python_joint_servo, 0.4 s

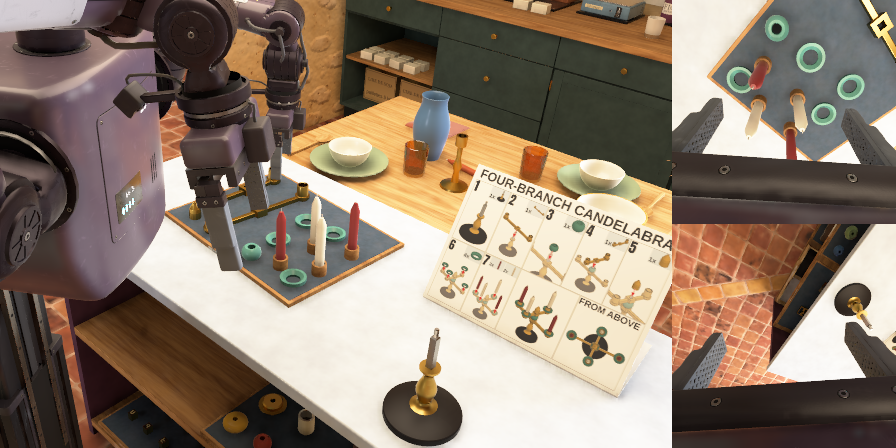R joints 169 39 -110 138 -67 52 -170, 298 -115 495, 20 0 -98, 0 100 0, 110. L joints 70 123 -81 119 -78 6 89, 211 532 250, 0 -1 -100, -2 100 -1, 110. Torso joints 837. Base. Camera 446 -691 866, -8 85 -52, 99 13 6
right.servo_j([2.952, 0.688, -1.928, 2.400, -1.161, 0.913, -2.972])
right.gripper.move(0.110)
left.servo_j([1.221, 2.153, -1.408, 2.084, -1.363, 0.104, 1.550])
left.gripper.move(0.110)
torso.move(0.837)
base.move(0.000, 0.000, 0.000)

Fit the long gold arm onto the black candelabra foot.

right.servo_j([2.953, 0.685, -1.927, 2.397, -1.161, 0.916, -2.972])
left.servo_j([1.070, 2.173, -1.483, 1.945, -1.159, 0.138, 1.607])
torso.move(0.835)
